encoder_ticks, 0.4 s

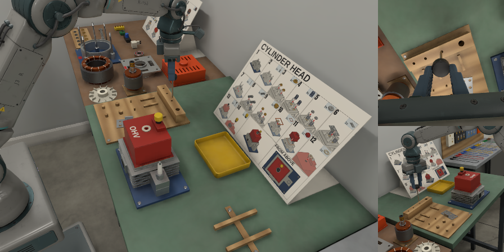R joints -6 34 6 73 -4 72 41, 645 93 952, 1 -1 -100, -49 -87 0, 28. Torso joints 399. Base. Camera 188 -606 1454, 46 59 -66, 81 -58 5
1983,2438,2114,2879,2003,2873,2516,28,399,0,0,2048

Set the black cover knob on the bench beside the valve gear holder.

1986,2437,2114,2899,2009,2853,2518,15,399,0,0,2048
